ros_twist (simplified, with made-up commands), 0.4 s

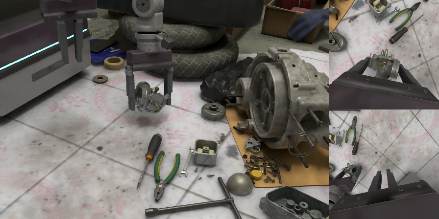R 426 -124 236, -6 2 -100, -59 -81 2, 19. L 537 40 64, 14 -19 -97, -59 -80 7, 94. Camera 986 -717 598, -40 75 -53, 87 49 3

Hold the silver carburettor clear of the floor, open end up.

right_twist: {linear: {x: 0.045, y: 0.040, z: -0.004}, angular: {x: -0.07, y: 0.19, z: -1.52}}
right_gripper: {position: 0.016}
left_twist: {linear: {x: -0.094, y: -0.051, z: 0.007}, angular: {x: -0.41, y: 0.45, z: -0.32}}
left_gripper: {position: 0.084}
